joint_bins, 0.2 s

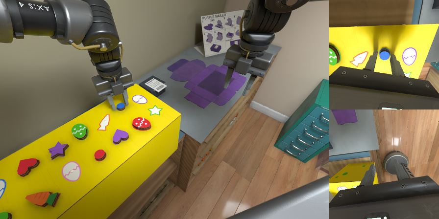R joints 142 48 -130 120 -75 28 28, 437 -365 349, 0 0 -100, -81 -59 0, 50. L joints 119 -7 -124 78 -58 35 10, 559 0 275, 0 0 -100, 23 -97 0, 36. Torso joints 758. Base. Head -18 47. Camera 127 -25 674, 65 -21 -73, -31 -95 0

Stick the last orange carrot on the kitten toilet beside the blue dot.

128 128 128 128 128 128 128 116 136 135 135 141 124 128 132 84 128 128 128 128 128 128
